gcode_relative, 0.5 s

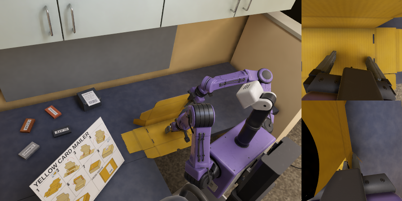R 452 -73 140, 32 27 -91, 94 -21 27, 7. L 406 36 19, 39 -18 -90, -42 -91 0, 94. Base. Camera -154 823 1188, 51 -50 -71, -62 -78 11

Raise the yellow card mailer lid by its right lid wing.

T1 G91 G1 X20.3 Y-17.4 Z1.8 A4.2 B16.8 C0.7 S38.2
T2 G91 G1 X0.0 Y0.0 Z0.0 A0.0 B0.0 C0.0 S94.0
